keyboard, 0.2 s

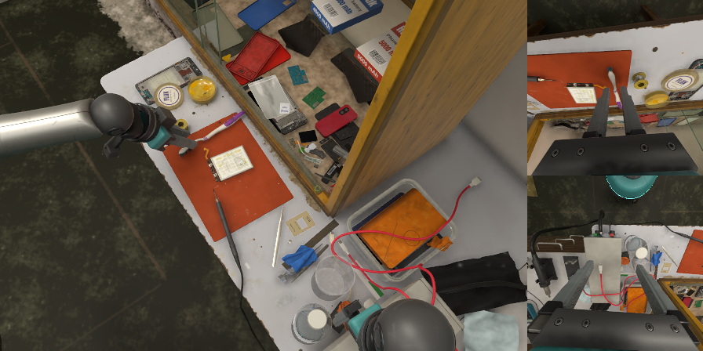R 146 655 29, 0 100 0, -51 0 86, 80. L -142 834 456, 41 87 28, -56 0 83, 19. Camera 878, 2 91 41, 100 -2 0

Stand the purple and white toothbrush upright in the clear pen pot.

L> d7 f14 w6
